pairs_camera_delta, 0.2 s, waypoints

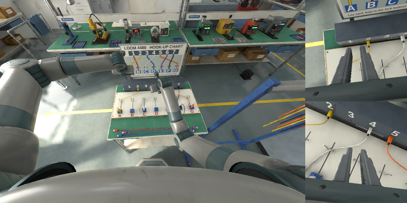R 18 -90 852, -21 8 97, 94 -27 23, 19. L -189 -184 784, -3 9 100, 100 -6 4, 19. Base. Head 0 54. Camera 1594, 0 -58 -82

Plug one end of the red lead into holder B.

R: position x=-50 y=+40 z=-35 rotation rx=+1.2 ry=-8.6 rz=-8.9 | L: position x=+0 y=+0 z=+0 | base forward=+0 left=+0 turn_left=+0.0 | head pan=-0.1 tilt=+0.0
